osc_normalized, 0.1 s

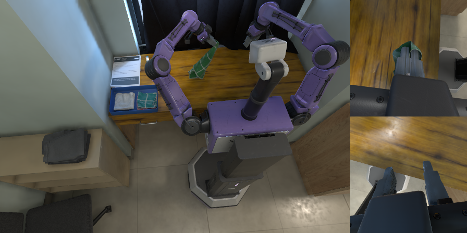R 505 -132 377, 17 9 -98, 45 -89 0, 44. L 536 61 368, -4 -69 -72, -100 6 0, 2. Base. Camera -342 318 1179, 47 0 -88, -8 -100 -4

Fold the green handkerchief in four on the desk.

[0.001, -0.003, 0.000, 0.000, -0.007, 0.021, 0.06, 0.000, 0.004, 0.017, 0.049, -0.001, -0.005, 1.00, 0.000, 0.000, 0.000]
